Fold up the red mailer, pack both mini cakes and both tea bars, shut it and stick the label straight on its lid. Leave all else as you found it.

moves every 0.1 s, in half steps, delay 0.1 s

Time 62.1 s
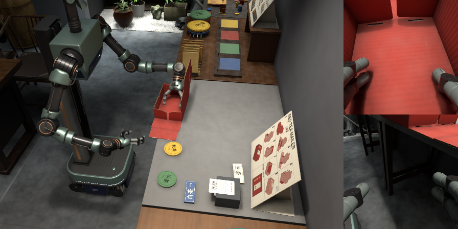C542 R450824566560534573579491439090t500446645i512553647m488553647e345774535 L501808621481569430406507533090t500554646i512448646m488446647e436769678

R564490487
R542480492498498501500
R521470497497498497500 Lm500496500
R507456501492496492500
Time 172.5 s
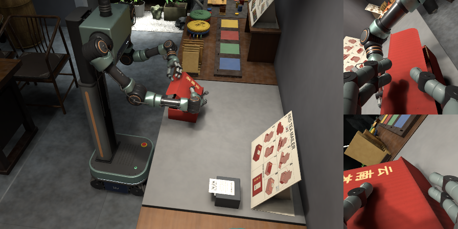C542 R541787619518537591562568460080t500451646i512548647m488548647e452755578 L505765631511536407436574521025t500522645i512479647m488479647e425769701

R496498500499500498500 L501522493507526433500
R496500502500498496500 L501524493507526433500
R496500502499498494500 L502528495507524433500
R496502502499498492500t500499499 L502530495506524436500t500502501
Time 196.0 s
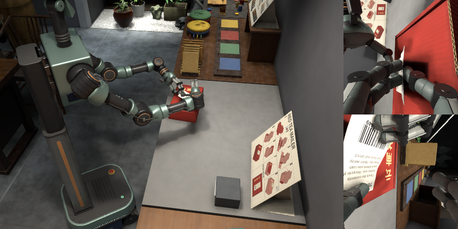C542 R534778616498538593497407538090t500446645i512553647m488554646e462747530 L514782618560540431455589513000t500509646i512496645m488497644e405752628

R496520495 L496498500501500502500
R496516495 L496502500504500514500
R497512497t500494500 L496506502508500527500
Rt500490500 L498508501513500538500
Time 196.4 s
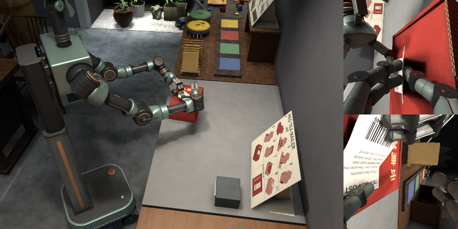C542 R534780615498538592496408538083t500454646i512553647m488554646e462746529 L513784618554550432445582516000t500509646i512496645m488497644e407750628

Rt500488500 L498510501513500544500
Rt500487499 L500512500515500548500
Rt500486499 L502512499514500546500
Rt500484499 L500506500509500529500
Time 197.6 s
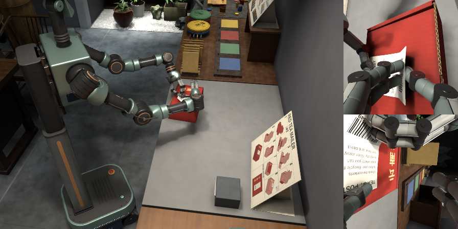C542 R534779616498538593496407538087t500449646i512553647m488554646e462746530 L513787618533571438421557523000t500510647i512497645m488495645e418739629

Lt500503500i500496500m500496500
Rt500478496 Lt500504499i500495500m500495500
Rt500477495 Lt500508499i500491501m500492501
Li500491502
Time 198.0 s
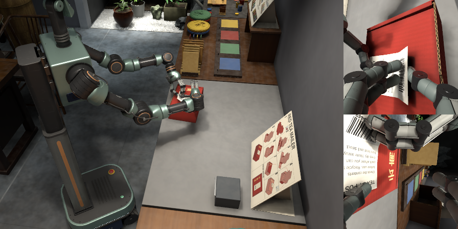C542 R534779616498538593497407538088t500449646i512553647m488554646e462746530 L513787618533571438421557523007t500515646i512491645m488490645e418739629

Rt500477495 Lt500505499m500494502
Rt500476495 Lt500503499m500497501
Lt500502499
Rt500476495 L489494505t500501499i500499500m500499500
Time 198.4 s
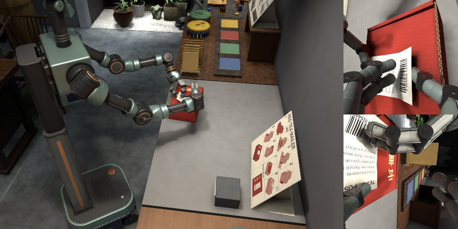C542 R534779616498537593497407537089t500448646i512553647m488554646e462746530 L513787618534571438421557523017t500519645i512485646m488485646e418739629

L479492507
Rt500476494 L468494512t500500499
L462494513499502498500
Rt500475494 L458494514498502495500
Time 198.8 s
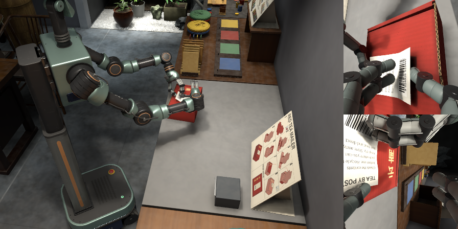C542 R533779616498537593497407537089t500448645i512553647m488554646e462746530 L509787619534571438422558523017t500518645i512484646m488484646e414744628

L454496514496500491500t500499500
Rt500474494 L455498516494500483500
Rt500475495 L457500512491500475500t500499501
L458500514490500467500
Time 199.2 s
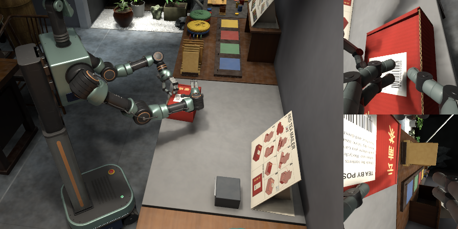C542 R533778616498537593496407537090t500446645i512553647m488554646e463746530 L500786622542564436429567521016t500518645i512484646m488484647e403754628

L456500513487500462500
L471498509491500471500
hold
hold
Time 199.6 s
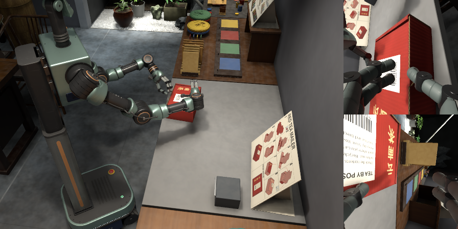C542 R533778616498537593496407537091t500445646i512553647m488554646e463746530 L494785624553551433443581517016t500518645i512484646m488484646e391760628

hold
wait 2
L504502498
L505504498
Rt500477494
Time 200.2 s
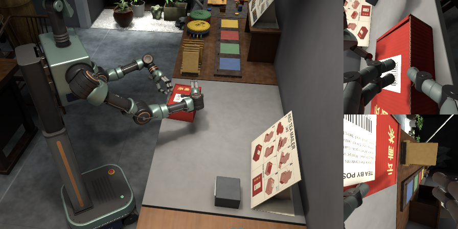C542 R533778616498537593496407537091t500446646i512553647m488554646e463746530 L494786624553551433443581517016t500518645i512484646m488484646e392760628

hold
hold
R496506495498502501500 L474526510496498486500
R492494497498504501500t500478495 L451554518493494475500
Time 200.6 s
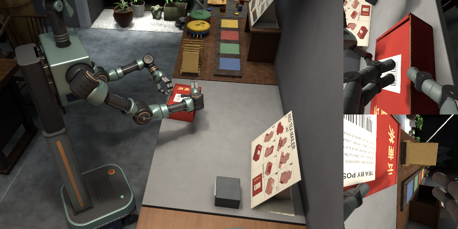C542 R533778616499537593497407537092t500445645i512553647m488554646e462746530 L493787624555549433446582516016t500518645i512484646m488484647e390761629

R484494498 L459570516493494479500
R476502500t500484496 L491556504497496488500
R480510500t500488497 L513540494
R488516499t500492498 L516522493500500500500
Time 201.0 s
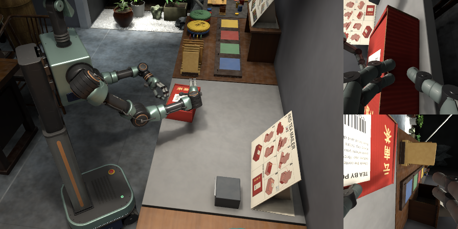C542 R531776617501538593496408538100t500436644i512553647m488554646e459750529 L489799626562541433454588512016t500518645i512484646m488484647e383763629

R492522497t500494499 L514508496
R488528499t500495499 L512504497
R477528503t500496500 Lm500495502
R465524509t500495500
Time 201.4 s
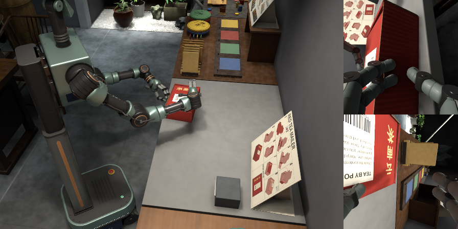C542 R531778616502539592494408539094t500442644i512553647m488554646e458750529 L491800625561541433454588512013t500518645i512484646m488490644e385763630

R452522515t500495500 Lm500491504
R445520518t500495500 Lm500489505
R438520519 Lm500485507
R435520522t500496500 Lm500481508
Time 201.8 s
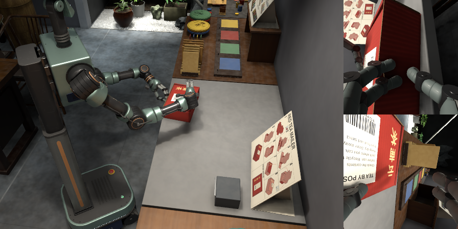C542 R526778617504540592490409540093t500443645i512553647m488554646e453754528 L490801626562541433454588512010t500518645i512485646m488497641e384763630

R432522524t500497500 Li500499501m500476509
R447518519t500496500 Lm500476508
R458512510 Lm500479505
R461510506t500491499 Lm500482504
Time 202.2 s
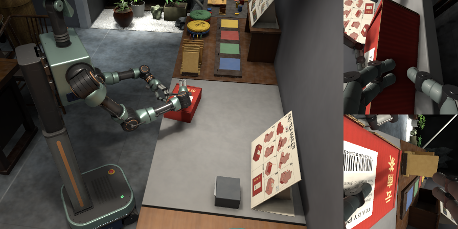C542 R516779621501539592495408539087t500449646i512553647m488554646e445758530 L491801626562541433454588512016t500518645i512484647m488485647e385763630

R459510505
R459510505
R459510507t500489498
R462508508 Lm500487503
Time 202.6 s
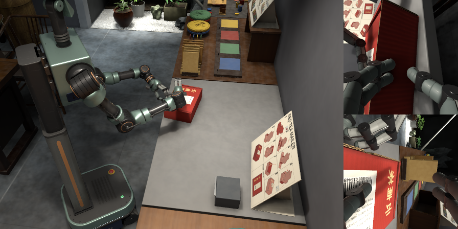C542 R508780622501538592496408538087t500450646i512553647m488554646e438761531 L491801625561542433453588512018t500518645i512484647m488482648e385763630

R476508504t500488498 Lm500487502
Rt500488499 Lm500488502
Rt500488499
R494510496t500488499 Lm500489502
Rt500487499 Lm500490502
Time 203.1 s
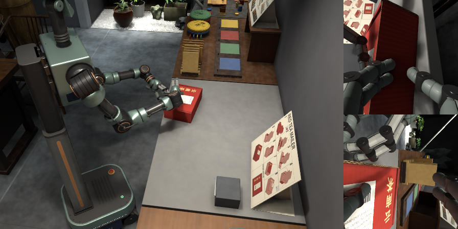C542 R506779623500538593496408538088t500448645i512553647m488554646e436762531 L491801625561542433453588512018t500518645i512484647m488482647e385763630

hold
R495506498 L503494497t500504500i500495500m500486502
R496490502t500487498 L493494499t500511500i500488500m500477500
R495468502t500487498 L482494504t500511500m500475500
R494456492 L478488514m500478499
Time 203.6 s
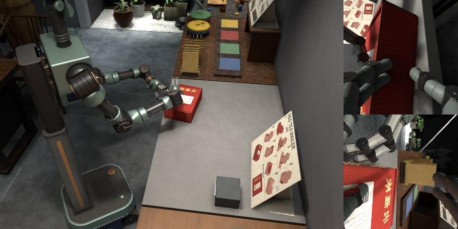C542 R505777624500538592497408538098t500439645i512553647m488554646e436762532 L490801626561541433454588512037t500526646i512475647m488468647e383763629

R493450475t500501500 L478480525m500489499
R490456448t500508501 L483466540m500507500
R487458422t500510501 L490452555m500513500
R483464398t500507501 L497436571m500513500
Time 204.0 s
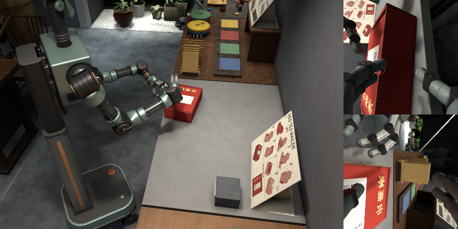C542 R504767612500538592497408538093t500444645i512553647m488554646e435764525 L486793636561541433454588512043t500529645i512472647m488466647e381763635

R482470390 L498434575
R486482425 L500454550
R493492470 L500482520
L499498503
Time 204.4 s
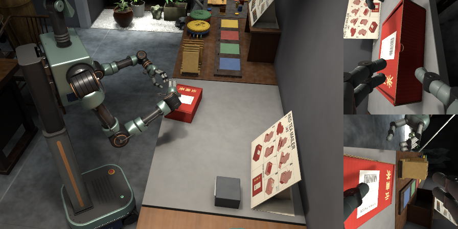C542 R502764599500538592497408538091t500446645i512553647m488554646e434765510 L486785644561542433454588512040t500529645i512472647m488471647e382760644

hold
hold
hold
R499498498 L497496497
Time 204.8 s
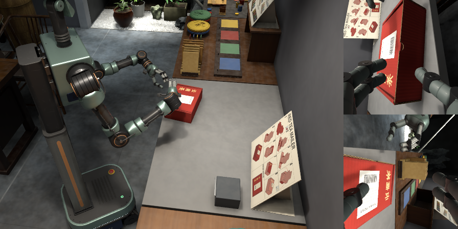C542 R502764599500538592497408538091t500446645i512553647m488554646e434765510 L486786645561541433454588512040t500529645i512472647m488471647e382760644

R501498497 L494496496
hold
R499500498
hold
